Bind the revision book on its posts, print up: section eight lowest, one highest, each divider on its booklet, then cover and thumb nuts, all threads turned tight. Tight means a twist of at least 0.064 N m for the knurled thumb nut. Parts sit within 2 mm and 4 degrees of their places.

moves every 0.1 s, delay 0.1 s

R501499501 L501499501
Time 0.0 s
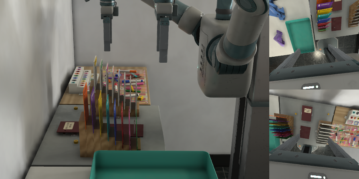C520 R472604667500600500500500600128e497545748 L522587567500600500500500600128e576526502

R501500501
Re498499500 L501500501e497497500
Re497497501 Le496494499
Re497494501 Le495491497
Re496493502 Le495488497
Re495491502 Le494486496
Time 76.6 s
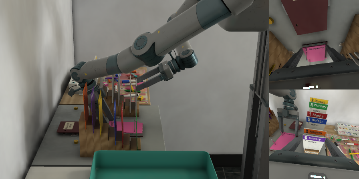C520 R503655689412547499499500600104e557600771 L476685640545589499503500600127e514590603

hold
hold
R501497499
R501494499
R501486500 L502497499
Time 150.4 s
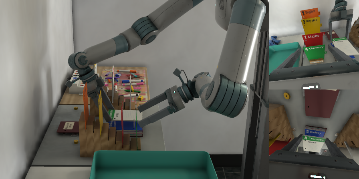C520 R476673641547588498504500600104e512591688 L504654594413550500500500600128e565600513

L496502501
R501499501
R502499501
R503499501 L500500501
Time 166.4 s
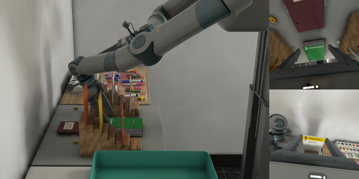C520 R455626689412548500500500600104e539587770 L476678641547588497504501600128e513590600

R501468498e490487502 L501459499501500506500e499505462
R502470498e490487502 L502453498500500509500
R501473499 L503452498500499512500
R501481500 L502448499501499516500e495494453
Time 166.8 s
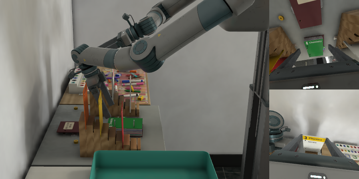C520 R455615689412548500500500600104e536583771 L476662641536593498504501600128e513592586

R501487500 L501442499501499519500e487478448
R501493498 L502437496501500521500e481465446
R501497496501500501500 L504436492501500522500e483463449
R501499485 L504439480501499522500e487461446
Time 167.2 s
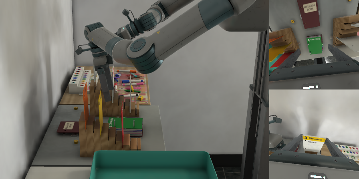C520 R455613689412548500500500600104e535582771 L475644640514599499503501600128e509584568

R502499470 L503443466501499522500e495465441
R502499453500500500500 L502456452501499522500e506474435
R502499441 L502471443501500523500
R502501434500500496500e468518438 L502484438501500523500
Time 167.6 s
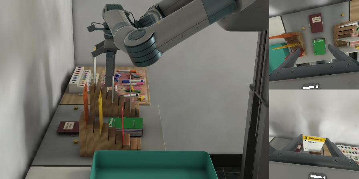C520 R455614674412548500500500600104e529587760 L476628624484599500502500600128e510575547

R502504432500500491500e466513433 L502492436501499523500
R503507432500500484500e466507430 L502497438500499523500
R504511433500501480500e469503428 L502499442500499523500
R505514440500500477500 L502499451500500523500e546505449
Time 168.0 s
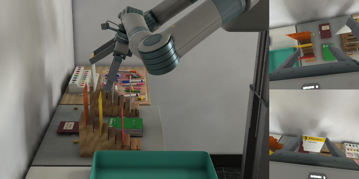C520 R456617651422563501501500600104e518591736 L476627604458591501501500600128e523574524

R506517450500500476500 L502498461500500523500e545510459
R506519465499500475500 L502499473500499524500
R507521481499501476500 L501500485500499524500
R507523493499501476500 L501502494500499524500
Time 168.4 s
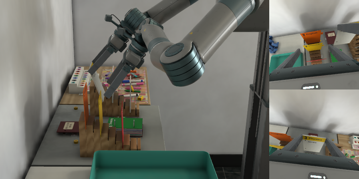C520 R457623640440580501501500600104e512590720 L476627594438578500500500600128e537579512

R508525499499500476500 L501504500500499524500
R509527501499500476500 L501506501499499523500
R510528501499500476500 L501507501499500522500
R511530502500501476500 L501505500500500517500e518516500
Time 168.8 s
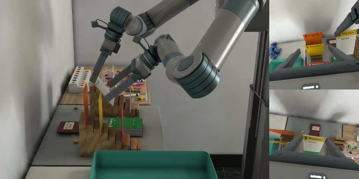C520 R459632639465594500501500600104e512591716 L476630594420559500500500600128e546587511

R512531502500501476500 L502503501500500512500e511509499
R514533502500501476500 L501501501500500507500
R516534502499501476500 L501500501
R518535502499501476500
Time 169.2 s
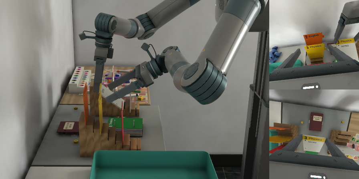C520 R463643640493600501502499600104e512591711 L476631594414550500500500600128e549590511

R520535502499500476500
R521536502499500476500
R523537502499501476500
R524538502499501476500
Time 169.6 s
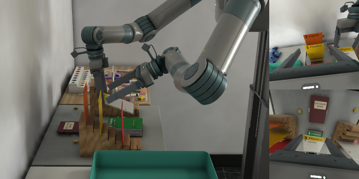C520 R470656640521598499503500600104e513593704 L476631594414550500500500600128e549590511

R526537502499501477500
R523531502499500481500
R518522502500500487500
R512512502500500492500
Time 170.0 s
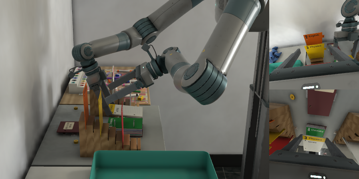C520 R477667640544590498503500600104e513593695 L476631594414550500500500600128e549590511

hold
hold
hold
R501499501
hold
